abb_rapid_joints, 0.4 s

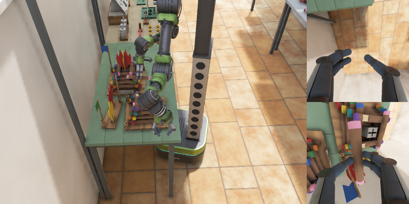R joints -70 17 92 -18 -112 -44, 277 286 1062, 1 48 -88, -37 82 45, 18, tips 0 -17 144, 12 18 146, -12 18 146. L joints 92 35 79 -43 -109 -104, -5 794 1152, 0 1 -100, -100 -7 0, 30, tips 0 24 145, 12 -23 146, -12 -23 147. Torso joints 818. Base. Camera -189 1609 2203, 19 -68 -71, -97 -23 -4
T_ROB_R: MoveAbsJ [-69.7,17.4,91.9,-17.6,-111.7,-44.1], vmax, fine, tool0;
T_ROB_R: g_MoveTo 17.8;
T_ROB_R: Set_thumb [0.0,-17.4,143.6];
T_ROB_R: Set_index [11.5,17.6,145.9];
T_ROB_R: Set_middle [-11.5,17.5,146.0];
T_ROB_L: MoveAbsJ [91.6,34.9,79.0,-42.7,-109.2,-103.7], vmax, fine, tool0;
T_ROB_L: g_MoveTo 29.8;
T_ROB_L: Set_thumb [0.0,23.8,145.1];
T_ROB_L: Set_index [11.5,-23.1,146.4];
T_ROB_L: Set_middle [-11.5,-23.1,146.7];
Set_torso [817.6];
Set_base [0.0,0.0,0.0];

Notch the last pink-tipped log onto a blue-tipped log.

T_ROB_R: MoveAbsJ [-75.8,31.6,63.1,-13.2,-112.1,-33.1], vmax, fine, tool0;
T_ROB_R: g_MoveTo 3.2;
T_ROB_R: Set_thumb [0.0,2.0,135.4];
T_ROB_R: Set_index [11.5,1.4,139.7];
T_ROB_R: Set_middle [-11.5,0.9,139.7];
T_ROB_L: MoveAbsJ [91.6,34.8,79.1,-42.7,-109.3,-103.8], vmax, fine, tool0;
T_ROB_L: g_MoveTo 30.0;
T_ROB_L: Set_thumb [0.0,23.6,145.0];
T_ROB_L: Set_index [11.5,-23.2,146.4];
T_ROB_L: Set_middle [-11.5,-22.8,146.6];
Set_base [0.0,-0.1,0.0];
